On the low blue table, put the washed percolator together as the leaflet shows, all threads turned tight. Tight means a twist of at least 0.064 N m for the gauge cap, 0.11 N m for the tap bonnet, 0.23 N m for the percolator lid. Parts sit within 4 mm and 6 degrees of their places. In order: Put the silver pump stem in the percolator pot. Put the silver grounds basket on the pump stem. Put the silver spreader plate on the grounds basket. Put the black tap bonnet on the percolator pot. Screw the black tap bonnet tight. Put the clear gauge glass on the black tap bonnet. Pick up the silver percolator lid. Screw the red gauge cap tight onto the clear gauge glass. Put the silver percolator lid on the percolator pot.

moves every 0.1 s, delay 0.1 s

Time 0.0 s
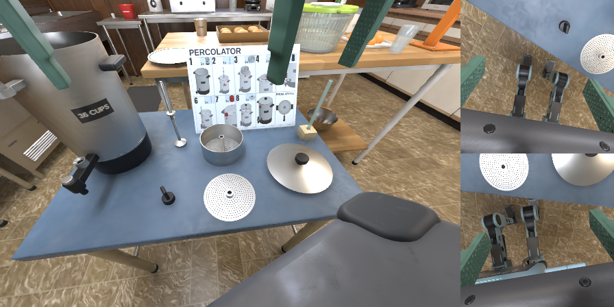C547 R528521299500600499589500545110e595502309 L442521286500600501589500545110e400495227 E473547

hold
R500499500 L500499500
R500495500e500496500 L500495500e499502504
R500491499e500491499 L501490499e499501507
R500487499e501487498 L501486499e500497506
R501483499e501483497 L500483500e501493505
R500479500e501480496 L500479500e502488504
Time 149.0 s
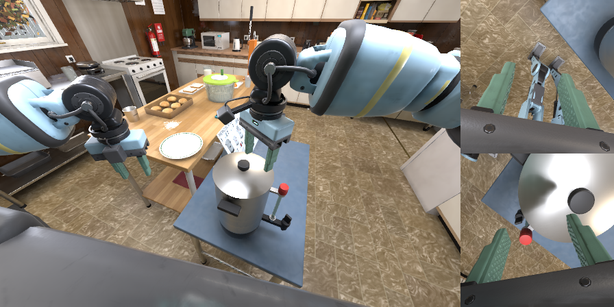C541 R519571319500600500446500584064e589523288 L436585321500600500598500521049e370543283 E511542

done
